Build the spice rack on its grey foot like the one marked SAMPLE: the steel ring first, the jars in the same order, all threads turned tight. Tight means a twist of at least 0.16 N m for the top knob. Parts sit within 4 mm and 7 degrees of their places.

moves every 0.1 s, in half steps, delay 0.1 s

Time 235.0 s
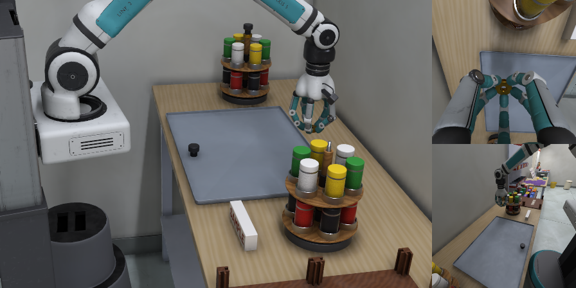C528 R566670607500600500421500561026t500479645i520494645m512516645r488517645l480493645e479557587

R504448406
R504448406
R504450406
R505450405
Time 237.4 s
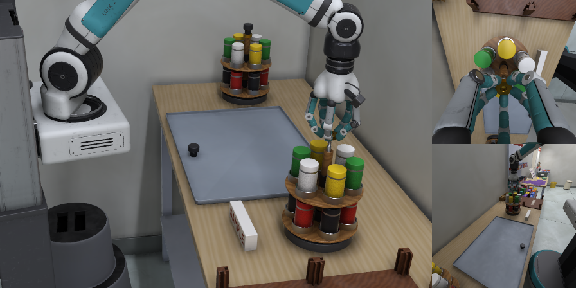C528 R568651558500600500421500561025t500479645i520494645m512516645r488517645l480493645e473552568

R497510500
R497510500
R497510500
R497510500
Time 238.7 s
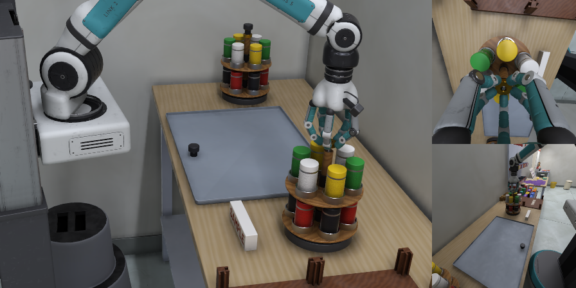C528 R568656558500600500421500561025t500479645i520494645m512516644r487517645l480493645e475553568

R499512499
R497508500t500507497i490502495m494492495r505491495l511505494
R497502500t500501499i498500499m499499499r501498499l502501499
R497498500499500499500t500499500i501500500m500501500r500501500l499500500
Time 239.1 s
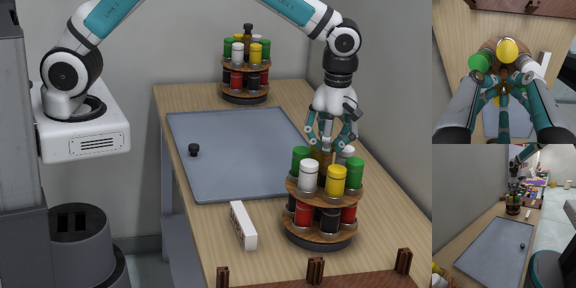C528 R568658558500600500421500561026t500478645i520493645m512516645r487517645l479493645e476554568

Rm500501500r500501500
Rt500499500m500501500r499500500
R499498499i500500499r499500500l500500499
Rm500500499
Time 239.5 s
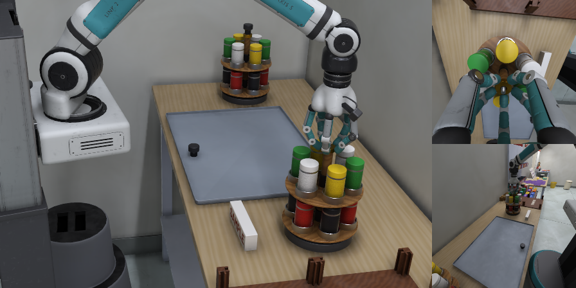C528 R568658558500600499421501561030t500477646i522493645m513518645r486519645l478493645e476553568

Rr500500499
hold
hold
R497476500t500498499i502499500m502502500r499502500l498499500
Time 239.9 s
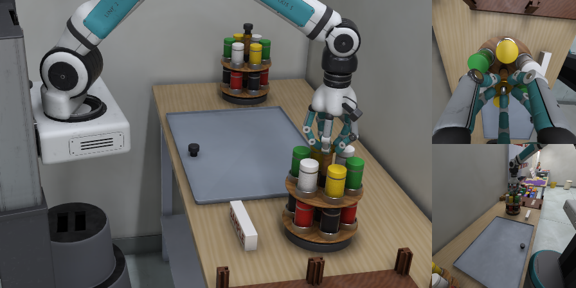C528 R568658558500600499421501561030t500476646i522493644m513518644r486519645l477492645e476553568

R496454502t500497499i503499500r498502500l497499500
R486436512t500497500i504498501m503503501r498503501l497499501
R473438527t500497501i504498501m503504501r498503501l497499501
R454472550499496501500t500497502i503499502m503504502r498503502l497499502
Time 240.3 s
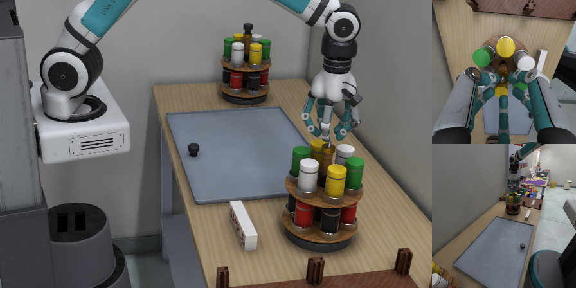C528 R567649560501600499421501561036t500473645i525492645m515520645r484521645l475492645e472551569

R438514568i503499501
R432536576501496501500i502500501r499502501l498500501
R430538574501494501500t500499500
R430538574500494500500l499500500
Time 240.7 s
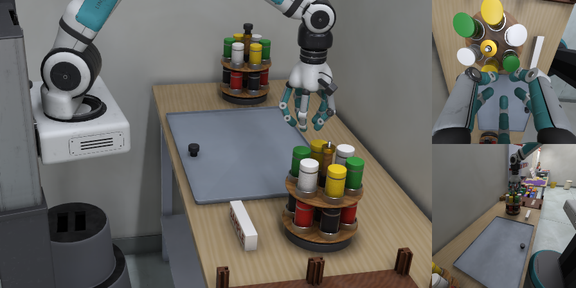C528 R554652574500600499419500559042t500471647i528491646m517524646r483523647l472491647e464545574

R430536574500496500500
R430536574501496501500
R430538574503494500500
R433538574
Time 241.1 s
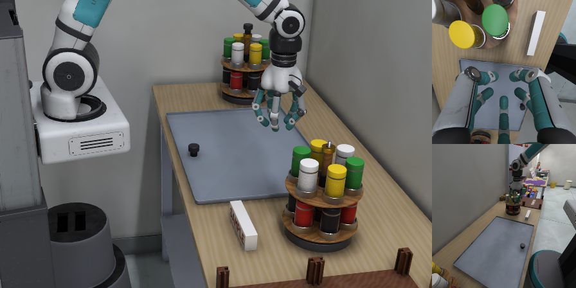C528 R540660590500600499417500556043t500470646i528491646m517524646r483524647l472491647e456542579

R431538573501496501500
R431536573501494501500
R430536574500494500500
R430536574500496500500
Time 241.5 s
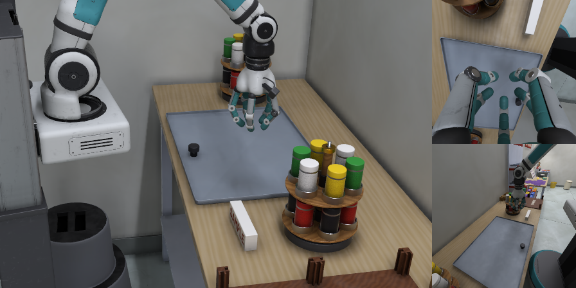C528 R526668607500600499415500552043t500470646i528491646m517524646r483524647l472491647e452540583

R431538573501496501500
R431538573503496500500
R431538573503494500500
R431536573501494501500
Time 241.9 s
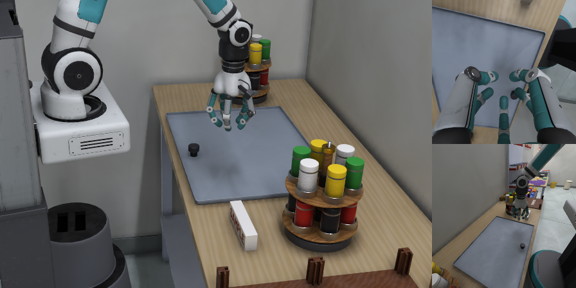C528 R512677623500600499413501550043t500470646i528491646m517524646r483524647l472491647e450540589

R431536573501496501500
R434536573501496501500
R436536568501496501500
R442532561503496500500
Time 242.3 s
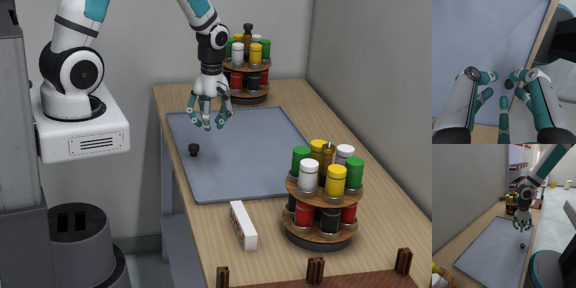C528 R498685640500600499411500546043t500470646i528491646m517524646r483524647l472491647e449542598

R450526549503496500500
R464518534
R476512524501498501500
R486504512
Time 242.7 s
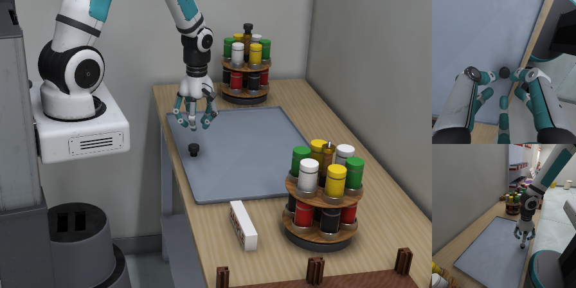C528 R489690650500600500410500544043t500470646i528491646m517524646r483524647l472491647e449545605

hold
R500498497
hold
hold
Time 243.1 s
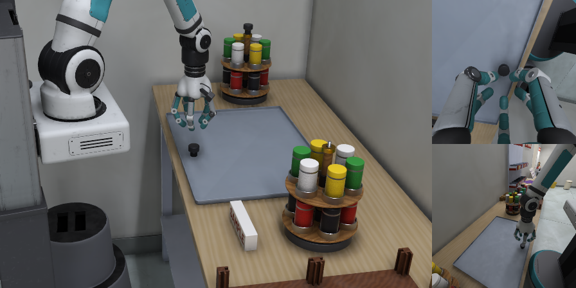C528 R488691651499600500410500544043t500470646i528491646m517524646r483524647l472491647e449545606

hold
R500498497
R501498496
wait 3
R498514496
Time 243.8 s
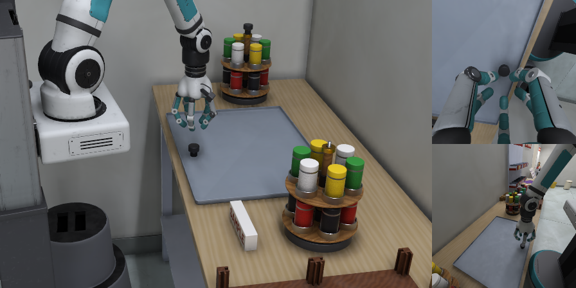C528 R488691651499600500410500544043t500470646i528491646m517524646r483524647l472491647e449545606

R498532496
R500552497
R500562497
R498562496500500497500
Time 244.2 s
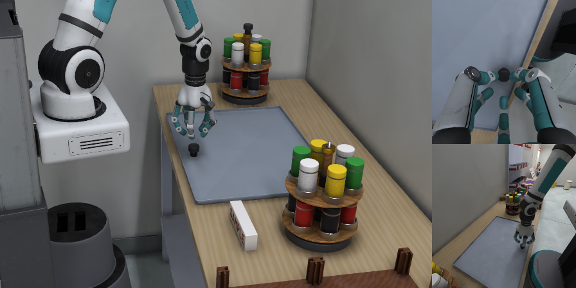C528 R488699650499600500410499544043t500470646i528491646m517524646r483524647l472491647e453548610

R497552497t500501500i499500500m499499500r501499500l502500500
R497538497t500505500i496501500m497497500r503496500l505501500
R498524496
R500512497t500505500i496501500m498496500r503496500l505502500
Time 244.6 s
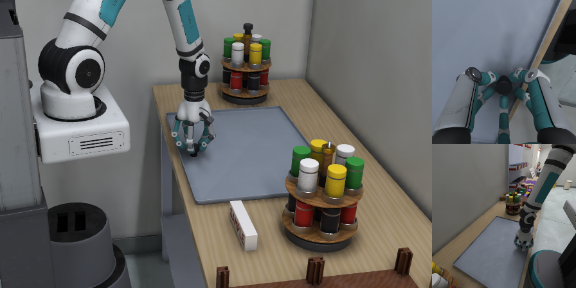C528 R488710650500600499410501544039t500473646i526492646m516522646r484522647l474491647e458555617

Rt500501500i499500500m500499500r501498499l501501499
Rt500506498i492503497m495493497r506492496l509503496
Rt500501500i499500500m499500500r501499500l501501500
Rt500501501m498497501r499501501l500500501
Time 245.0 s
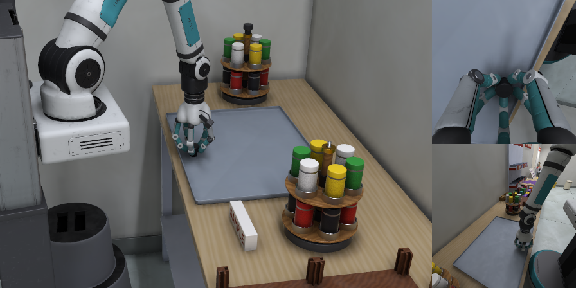C528 R488711650501600500410501544030t500477646i523493646m514519646r487518646l479493646e459556618

Rt500506497i492503496m495493496r505493496l507503496
Rt500514493i481506490m488483489r512483489l519506489
Rt500520488i473509483m484477482r517477482l527509482
Ri475508484m485478483r516479483
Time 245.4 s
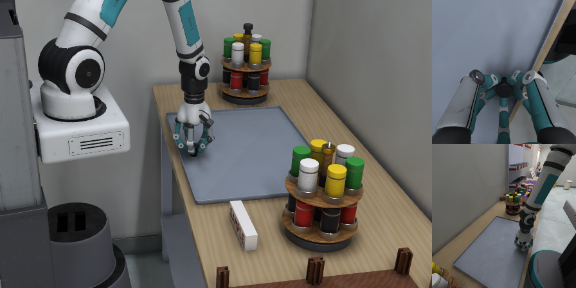C528 R488711650501600500410501544027t500478646i521493645m512518646r487517645l479493645e459556618

Rr516479484
hold
hold
R504478493
R512458484
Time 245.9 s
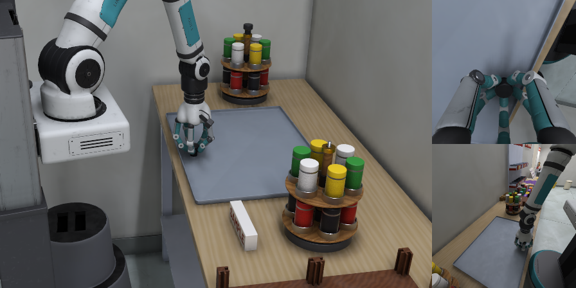C528 R488711650500600500410501544026t500478645i521493645m512517645r488517645l480493645e459556618

R529446462
R548444441
R560444430
R563446427
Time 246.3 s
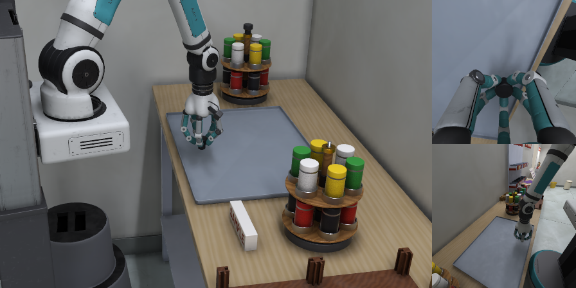C528 R495699641501600500410500544026t500478645i521493645m512517645r488517645l480493645e457549609

R564446426
R564446426r515480485l525508484
R564446426
R564446426
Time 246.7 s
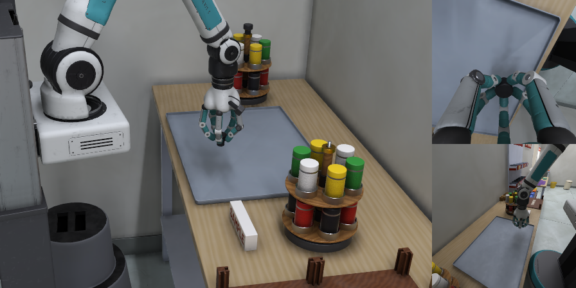C528 R509688626500600500410500544026t500478645i521493645m512517645r488517645l480493645e456544596

R564446426
R564448426
R564448426
R564446426
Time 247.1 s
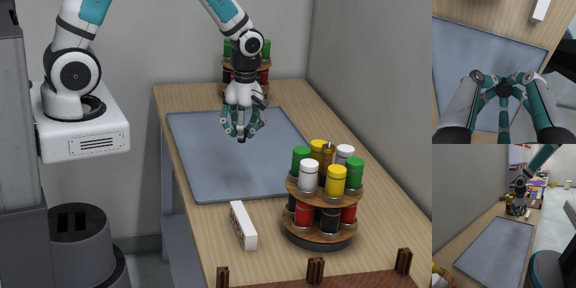C528 R523677610500600500410500544026t500478645i521493645m512517645r488517645l480493645e455542587

R563446425
R563446425
R563446427
R563448427
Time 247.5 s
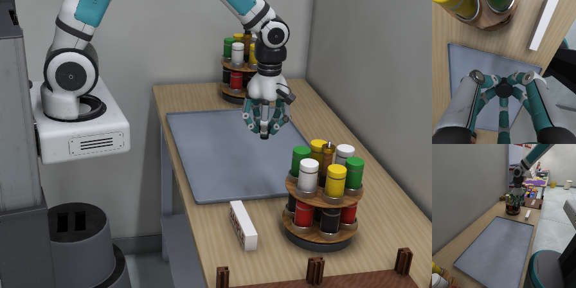C528 R536666594500600500410500544026t500478645i521493645m512517645r488517645l480493645e456542581

R563448427
R563446425
R564446426
R563448427
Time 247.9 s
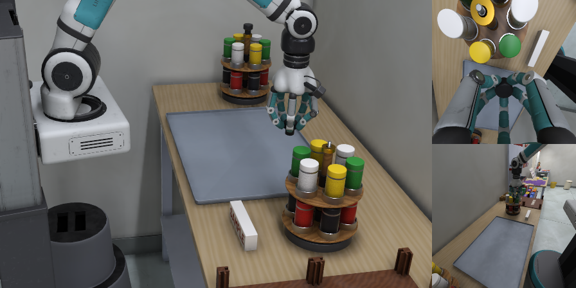C528 R550655579500600500410500544026t500478645i521493645m512517645r488517645l480493645e460543576

R562448429i475506485r514480486
R560450430
R555464436
R544482448
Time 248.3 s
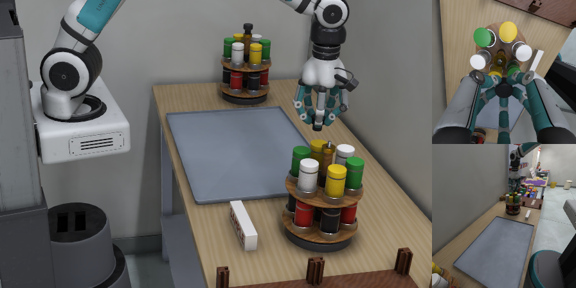C528 R563644564500600500410500544026t500478645i521493645m512517645r487517645l480493645e466547571

R527504467
R511518485
R500516497
hold
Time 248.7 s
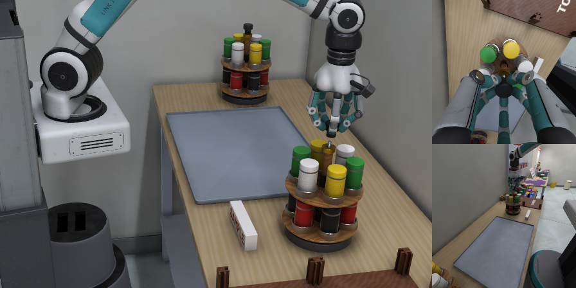C528 R569646558500600500410500544026t500478645i521493645m512517645r487517645l480493645e472551568

hold
Rm486478483l525508483
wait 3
R496498502
hold
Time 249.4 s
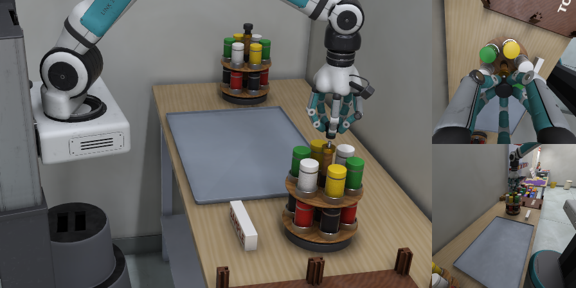C528 R568646558500600500410501544026t500478645i521493645m513517645r487517645l480493645e472551569

R497498500
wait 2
R499500499
R497506500
R497510500r514481487
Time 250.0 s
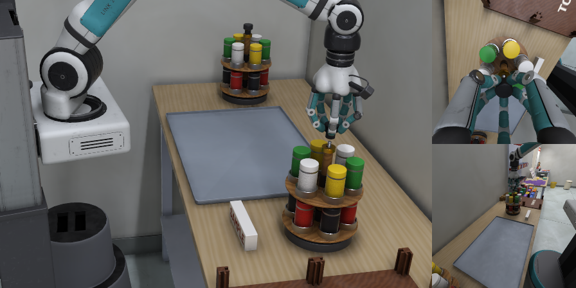C528 R568647558501600500410501544026t500478645i521493645m513517645r487517645l480493645e472551569

R499510501
R500510500
R497510500
R497510500
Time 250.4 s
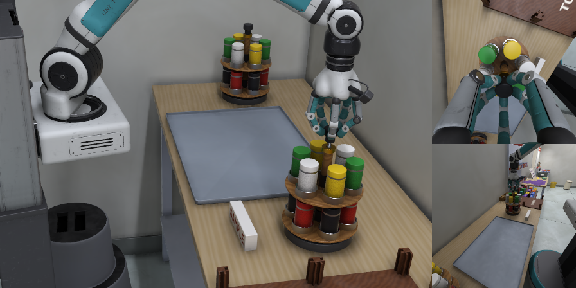C528 R568649558500600500410500544026t500478645i521493645m513517645r487517645l480493645e473551569

R499508499
R499508499
R497510500
hold
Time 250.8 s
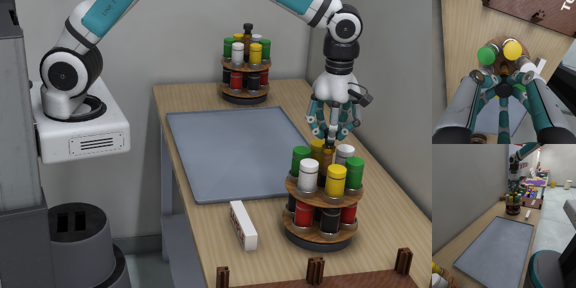C528 R568651558501600500410501544026t500478645i520493645m513517645r487517645l480493645e473552569

R499498499
hold
Ri476507485r513481487l526507483
hold
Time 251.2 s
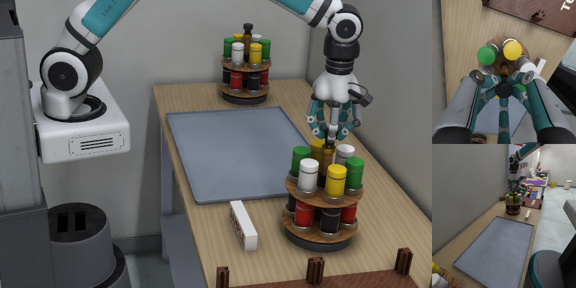C528 R568651558500600500410501544026t500478645i521493645m513517645r487517645l480493645e474552569

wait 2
R497498500500542500500
R497500500500586500500
R499500499500606500500
R497498497501606499500
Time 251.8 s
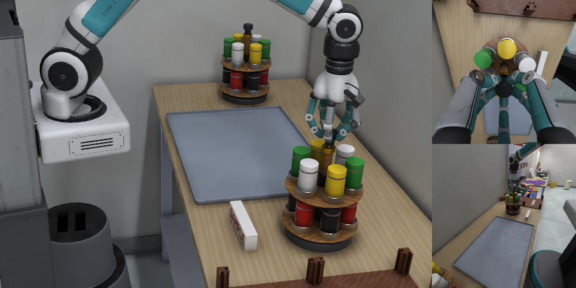C528 R568651558500600499427501568026t500478645i521493645m513517645r487517645l480493645e473552569

R497498497501606499500
R497498497500606500500
R497498497500608500500
R496498499500608500500
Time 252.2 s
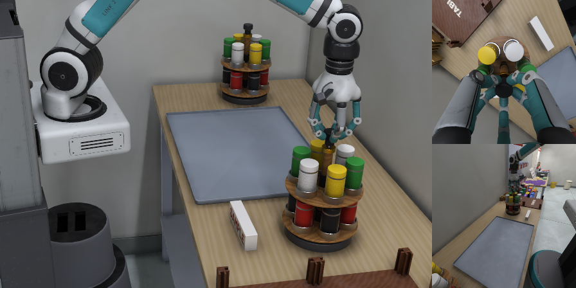C528 R569651558500600499496501600026t500478645i520493645m512517645r487517645l480493645e473552569

R496498499500606500500
R496498499500606500500
R496498499501606499500
R496498499501606499500
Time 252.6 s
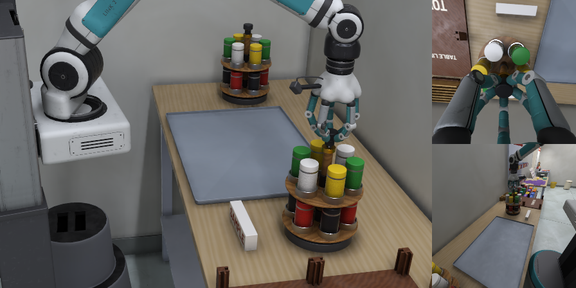C528 R569651558500600499568501574026t500478645i520493645m512517645r487517645l480493645e474552569

R496498499500608500500
R497498500500608500500
R497498500500606500500
R496498499500606500500
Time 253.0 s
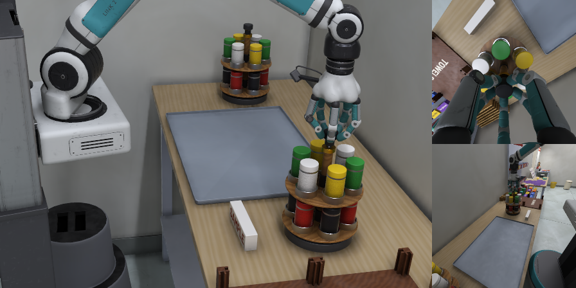C528 R569651558500600500600500504026t500479645i520493645m512517645r487517645l480493645e474552568

R497498500500606500500
R497498500500606500500
R497498500500606500500
R497498500500608500500
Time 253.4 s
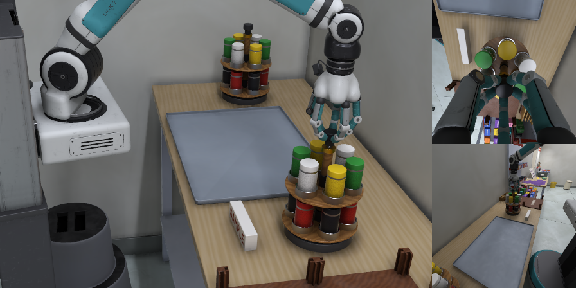C528 R568651558500600500574500433026t500479645i521493645m513517645r487517645l480493645e474552568

R497498500500608500500
R497498500500606500500
R497498500500606500500
R497498500499606499500
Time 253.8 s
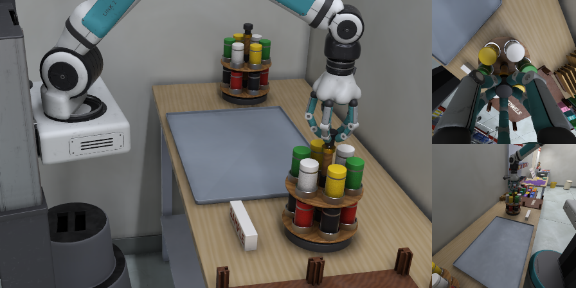C528 R568651558500600500506500400026t500478645i520493645m513517645r487517645l480493645e474552568

R497498500499606499500
R497498500500606500500
R499498499500608500500
R499498499500608500500
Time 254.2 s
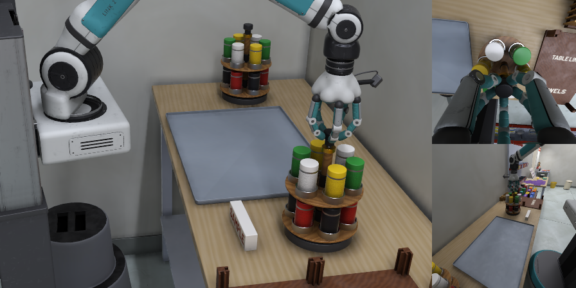C528 R568651558500600500434500425026t500478645i521493645m513517645r487517645l480493645e474552568

R497498500500606500500i477506486r512482488l525507483
R499498499500580500500t500509495i488503494m493489493r506491495l513503493
R499498499500540500500t500499500i499500500m499500500r500499500l500500501
R499498499500486500500i501500500m500501500r500501500l499500500
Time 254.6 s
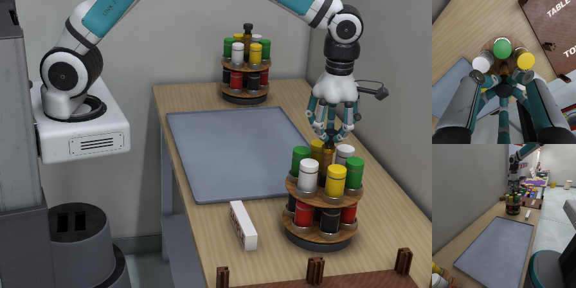C528 R568651558500600500401500487027t500478645i521493645m513517645r487517646l480493645e474552568

R499498499500434500500
R497498500500402500500t500500499i500500499m501500499r500501499l500500499
R497498500500394500500t500499499i501499499m501500499l499500499
R497498500500394500500t500498500i502498500m502501500r499502500l498500500
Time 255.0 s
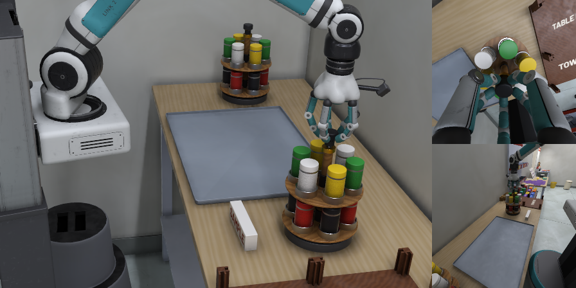C528 R568651558500600500412500452031t500476646i522493645m513519646r486518646l478492645e474552568

R499498499501392499500t500498500m502501500r499502500l498500500
R499498499501392499500i501499500l499500500
R499498499500394500500m501501500r499502500
R497498500500394500500t500499501i501500501m501502501l498499501
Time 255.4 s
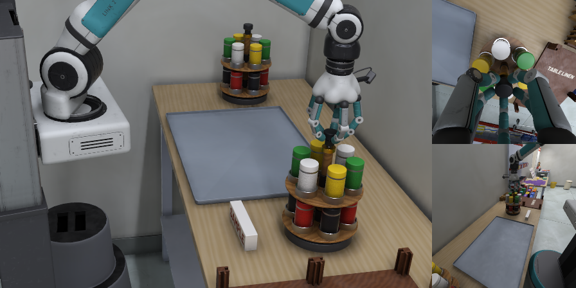C528 R568651558500600500472500404035t500474645i524492645m515520645r485520646l476492645e474552568

R497498500500392500500t500498501i502500501m501502501r499502501
R497498500500392500500m501502501r499502501l497499501
R497498500500394500500i502500501
R499498499500394500500
